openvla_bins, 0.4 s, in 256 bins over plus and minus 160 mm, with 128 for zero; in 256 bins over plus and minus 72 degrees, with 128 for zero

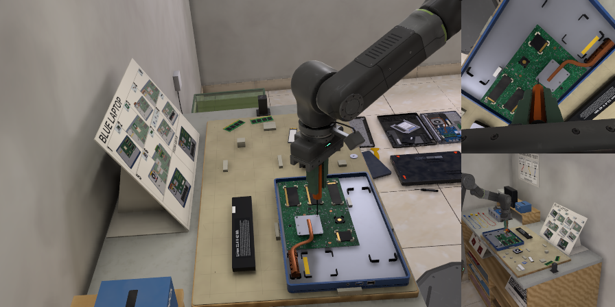R 177 64 954, 10 83 55, -71 45 -54, 17. Base. Camera 724, -10 -83 -55

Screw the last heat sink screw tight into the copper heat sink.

128 128 128 135 189 170 0 128 128 128
